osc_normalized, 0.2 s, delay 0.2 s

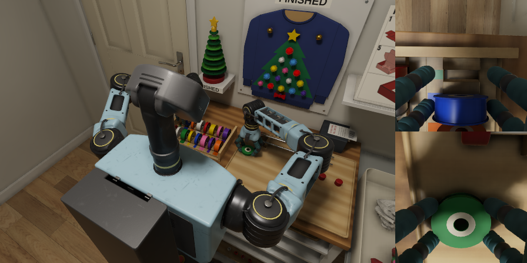R 525 -53 28, 0 0 -100, 3 -100 0, 41, tips 19 -28 130, 19 29 131, -19 29 131, -19 -30 131. L 550 302 67, -1 30 -95, 100 4 0, 48, tips 19 32 131, 19 -32 131, -19 -34 131, -19 34 131. Base. Camera -216 -259 802, 63 40 -66, 51 -86 -4

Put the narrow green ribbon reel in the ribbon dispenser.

[0.021, 0.083, 0.162, 0.227, 0.004, -0.003, 0.53, 0.000, 0.000, 0.000, 0.000, 0.000, 0.000, 0.000, 0.000, 0.000, 0.000, 0.000, 0.000, 0.000, -0.012, -0.011, 0.028, 0.000, 0.000, -0.39, 0.000, 0.000, 0.000, 0.000, 0.000, 0.000, 0.000, -0.028, 0.007, 0.000, 0.027, 0.006, 0.000, 0.000, 0.000]
